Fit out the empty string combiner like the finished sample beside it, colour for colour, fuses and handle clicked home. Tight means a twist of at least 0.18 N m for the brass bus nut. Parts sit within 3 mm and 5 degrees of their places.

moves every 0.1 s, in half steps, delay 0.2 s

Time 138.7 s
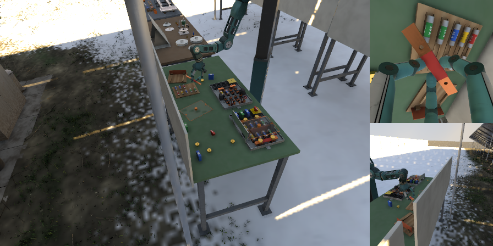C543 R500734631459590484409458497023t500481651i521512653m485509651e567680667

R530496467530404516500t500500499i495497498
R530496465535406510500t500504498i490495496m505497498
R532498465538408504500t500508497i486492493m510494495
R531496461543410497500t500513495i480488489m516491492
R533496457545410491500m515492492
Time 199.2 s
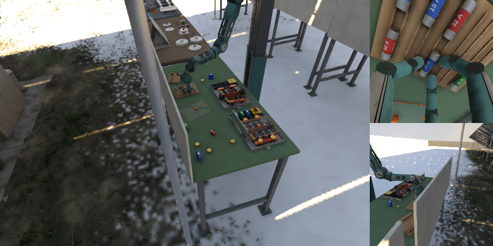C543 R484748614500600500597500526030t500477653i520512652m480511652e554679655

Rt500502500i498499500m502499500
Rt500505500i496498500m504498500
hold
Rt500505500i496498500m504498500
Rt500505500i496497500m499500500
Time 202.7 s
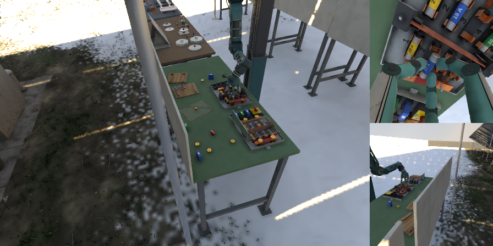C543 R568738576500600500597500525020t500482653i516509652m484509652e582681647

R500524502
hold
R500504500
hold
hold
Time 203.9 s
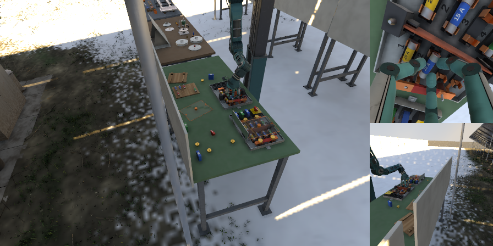C543 R568743577500600501597500523022t500480653i517510652m484509652e582681646

R496490498i502501500m497502501
R490482497
R483482494498500500500m499500500
R480490496i499500500m501500500
R486498496498500500500
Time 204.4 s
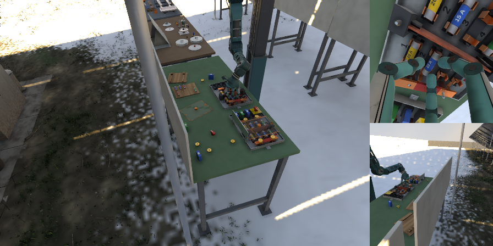C543 R567741577500600501597500523027t500478653i519511652m481511653e582681646

R494504497
R500510500
R502516500
R500522502
R500526502
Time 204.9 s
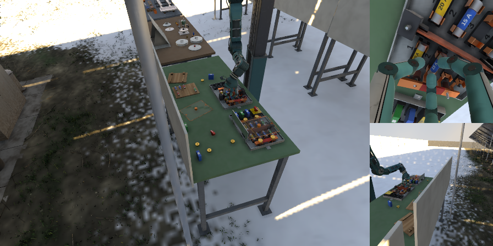C543 R565741576500600500597500523026t500478653i518510652m482511652e581681646

R500524502i502501502
R500514502i504502503
R500500504i505503503m497502502
R500484502
R500470500i505503502m497502502
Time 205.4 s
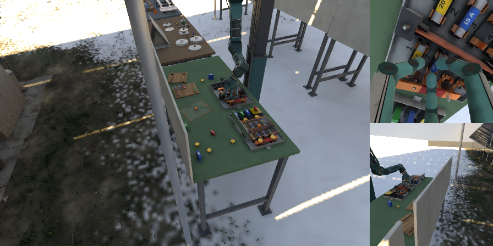C543 R565743576500600500597500523022t500478653i515509651m483510651e581681645

R500464500i501501500m500500501
R500474502i499499499m501500500
R500490502
hold
hold
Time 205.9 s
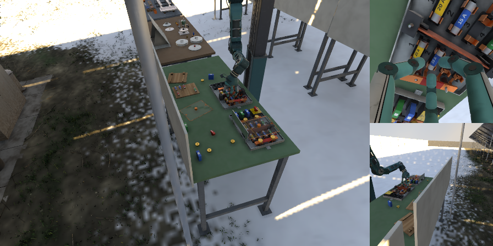C543 R565737576500600500597500523027t500478653i520511653m481511653e581681646

hold
hold
R483478510t500498500i501501500m499501500
R462460520
R429462536
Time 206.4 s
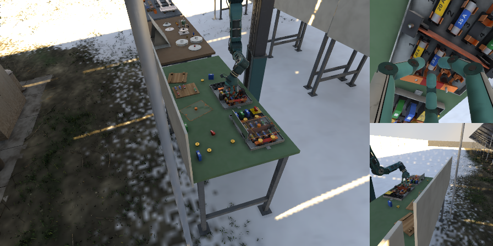C543 R564737576500600500597500523027t500478653i519511653m481511653e581681646

R402476551
R385488559
R381496559
R380500561500498502500
R380500561
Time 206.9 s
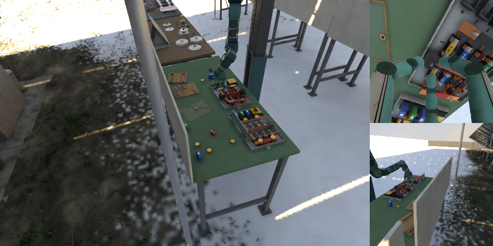C543 R542729588501600500597499523030t500476653i520512653m480511653e576683653

R380500561
R381500559
R381500559
R381500559
R378498561
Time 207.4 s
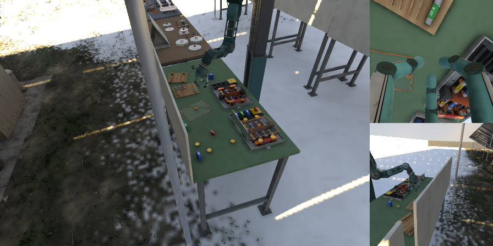C543 R511729603500600500597500524030t500476653i520512653m480511653e569684658

R380498561500498500500
R383502559
R383506559
R387522558
R400538551
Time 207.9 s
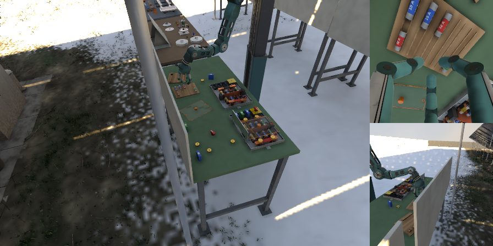C543 R480730619501600500597499525030t500476653i520512653m480511653e555680657

R432552535
R466552516
R489536505
hold
hold
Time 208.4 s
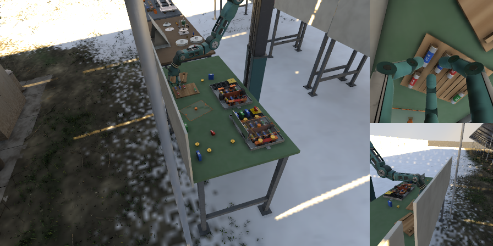C543 R461740629501600500597499525030t500476653i520512653m480511653e539673657

hold
hold
hold
R500518498500498502500
R500536496
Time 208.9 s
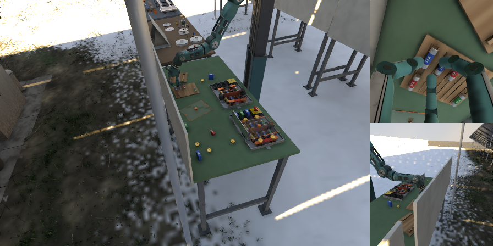C543 R461741629500600500597500525030t500476653i520512653m480511653e539673657

R502540498
R500532500
R500520500
R498508500
hold
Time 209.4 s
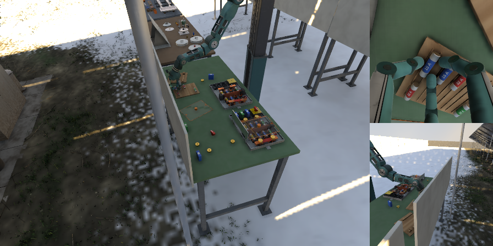C543 R461749628500600500597500526030t500476653i520512653m480511653e537672657

Rm499500500
Rt500503500i497499500m503498500
R500502500t500505500i496497500m505497500
Rt500505500
Rt500505500i495497500m505497500
Rt500501500i498499500m504498499
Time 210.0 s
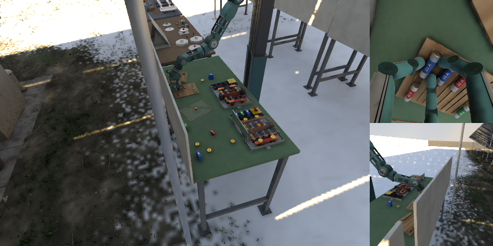C543 R461749628500600500597501526026t500479653i518511653m481511653e537671656

Rt500502499i498499499m503498498
R500500502
R500476502
R504450498
R528430487
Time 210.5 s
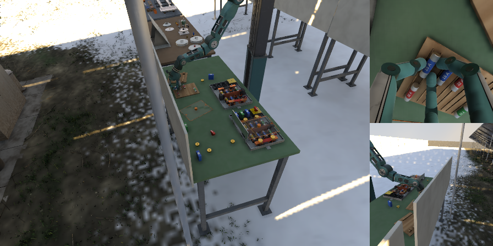C543 R461749628499600500597501526020t500481653i516509652m485509652e537672656

R559428475
R593448462
R616472453
R629492448
R629498446
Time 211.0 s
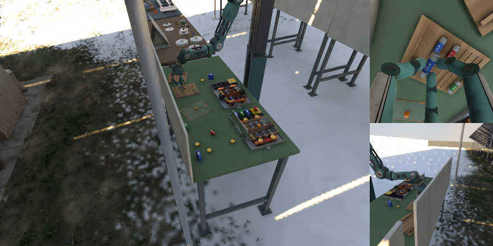C543 R472734624499600499597501526019t500481653i515509652m485509652e549678658

R629502448
R627502448
R627502448
R629502446
R627502448
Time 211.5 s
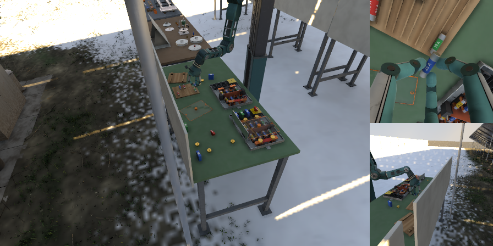C543 R505733610499600500597501526019t500481653i515509652m485509652e568684661

R627502448
R627502446500500498500
R627502448
R625502448
R625502446
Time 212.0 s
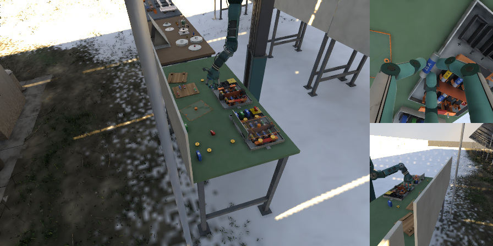C543 R538733596499600500597501526019t500481653i515509652m485509652e577685663

R625506448
R616510451
R591520462
R561526473
R530520487
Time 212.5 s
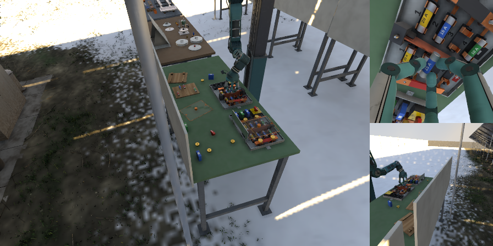C543 R570734583499600500597501526019t500481653i515509652m485509652e583683653

hold
hold
hold
hold
R502512498504502500500
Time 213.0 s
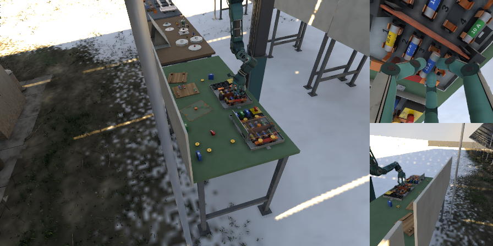C543 R578738579499600500597501526019t500481653i515509652m485509652e585682649

R502522496508502503500
R502524496
R500520498
R500512500
R500504500
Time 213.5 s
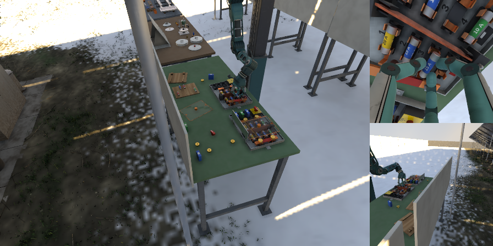C543 R578742579498600504597501525019t500481653i515509652m485509652e586681646

hold
hold
hold
Rt500500499i501501499m499501500
Rt500498500i503501500m497502501
Rm496502501
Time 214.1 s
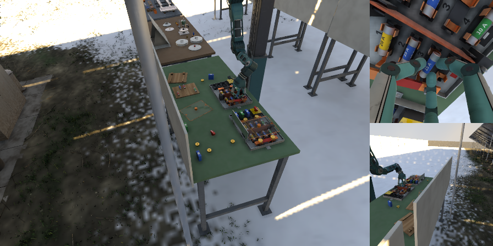C543 R578743579498600503597501525019t500481653i515509652m485509651e586681646

Ri502501501
Rm496502501
R498496500
R492486499498500498500
R484480498496500498500
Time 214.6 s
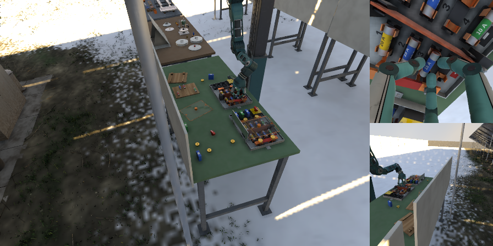C543 R578743579498600503597501525024t500479653i518510653m482510652e586681646

R478484498494500497500m501500500
R482494498
R490502499
R498508500
R500514500
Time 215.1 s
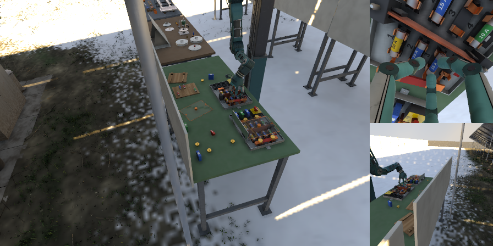C543 R574740578500600500597500525026t500479653i518510653m481511652e584682648

R502518500
R500524500
R500526502i502501501
Rm498501502
R500506502i504502502
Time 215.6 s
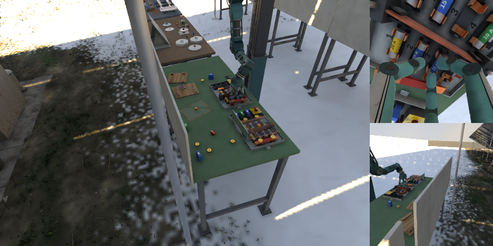C543 R575742578500600500597500525022t500479653i516509651m483510651e584681648

R500492502m497502502
R500476502i504503502m497502502
R500464502i502501501
R500468502i499500500m501500500
R500484502
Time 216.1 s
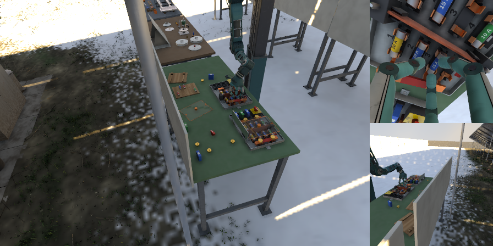C543 R574740578500600500597500525027t500479653i520511653m481511653e584682648

hold
hold
hold
hold
R474486513t500498500i501501500m498501500
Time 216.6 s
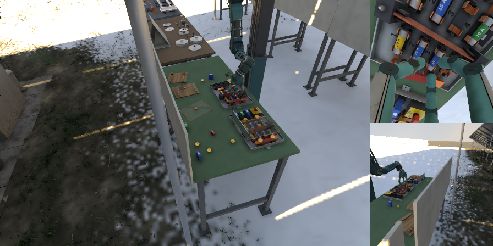C543 R574737578500600500597500525026t500479653i519511653m481511653e584682648

R444476528
R408480546
R383490559
R370496566
R370498566
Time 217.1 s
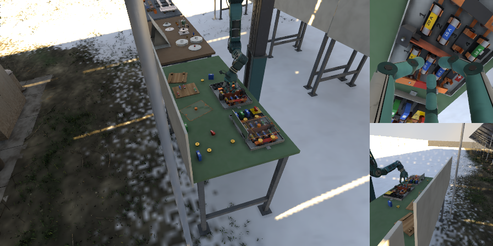C543 R561733585500600500597500525029t500477653i520511653m480512653e581683653

R370500564
R372500564
R370500564500498502500
R370500566
R368500564
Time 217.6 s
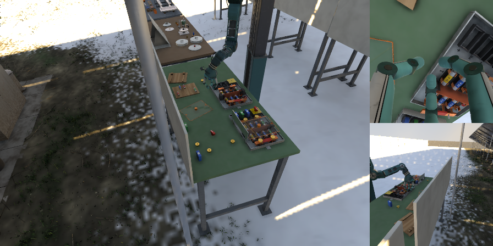C543 R527733602501600500597499525030t500477653i520511653m480512653e576685663

R368500564
R368500564
R368502564500500502500
R372510562
R381520559
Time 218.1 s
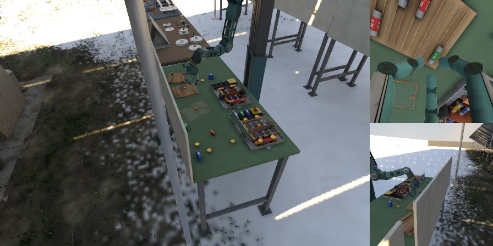C543 R493733619501600500597499526030t500477653i520511653m480512653e565683662

R410536544
R445544526
R477532511
hold
R502500498
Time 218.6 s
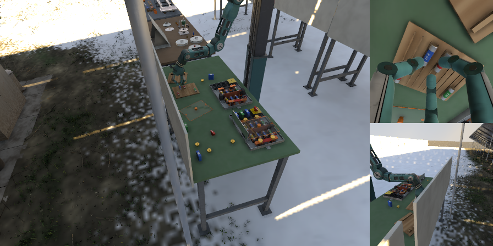C543 R470740631501600500597499526030t500477653i520511653m480512653e548678660

hold
hold
hold
R498518498
R498536498500498500500
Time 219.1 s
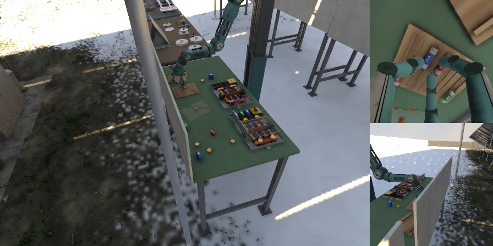C543 R470741631500600500597500526030t500477653i520511653m480512653e548678660

R500542498
R500534500
R500520500
hold
hold
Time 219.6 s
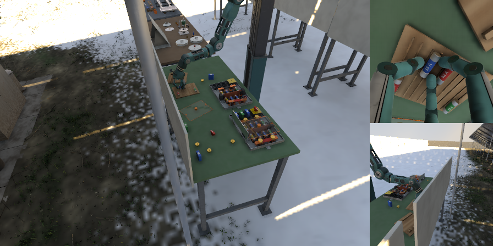C543 R470749630500600500596500526030t500477653i520511653m480512653e547677660

Rt500504500i497498500m503498500
Rt500506500i495497500m505497500
Rt500506500
Rt500505499i494497499m506497499
R500504502t500501499m506496499
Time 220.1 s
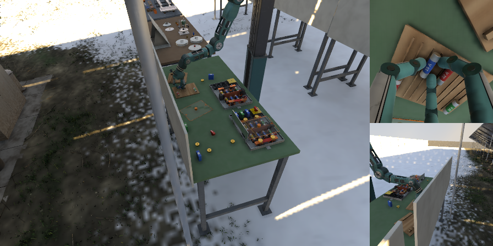C543 R470749630500600500596500526024t500481653i517510653m481511653e546677660

Rt500503498i496498498m503498498
R500500502
R500476500498502500500t500504499
R506446499
R535426490
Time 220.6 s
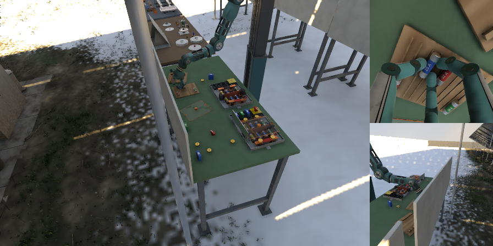C543 R470748631500600500596500526019t500482653i516509653m485509652e547677660

R575428478502498500500
R610450468
R631474463
R641492460
R643498460
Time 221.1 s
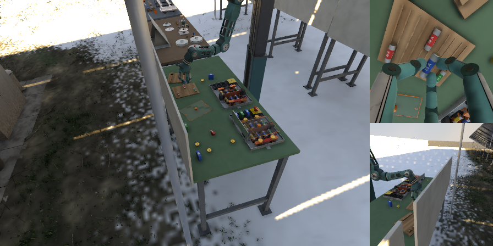C543 R486733626499600500596501526019t500482653i515509652m485509652e559682662

R643502460
R641502460
R641502460500502498500
R641500460
R642502458
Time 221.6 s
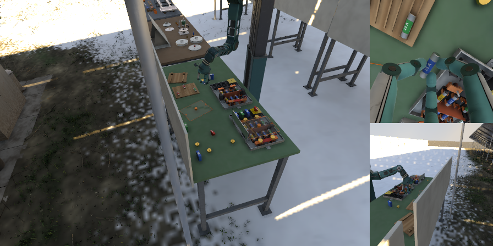C543 R519732616499600500596501526019t500482653i515509652m485509652e579686671

R642502458
R641506460
R635510461
R606522468
R573528478
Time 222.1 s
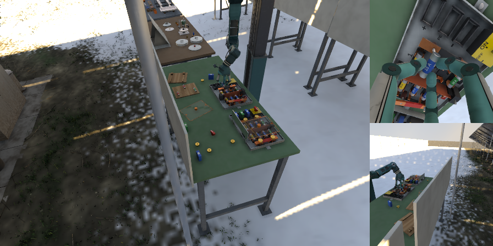C543 R559733605499600500597501525019t500482653i515509652m485509652e581686675

R540522488
hold
hold
hold
R500514500502502500500
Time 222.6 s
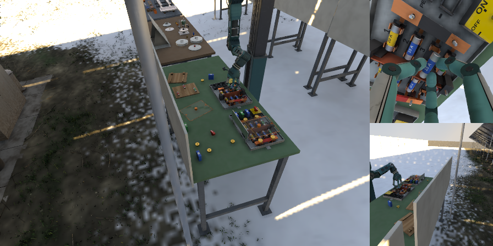C543 R572737601499600500597501525019t500482653i515509652m485509652e581686671

R502526498506502501500
R502530498
R502524498
R500516500
hold
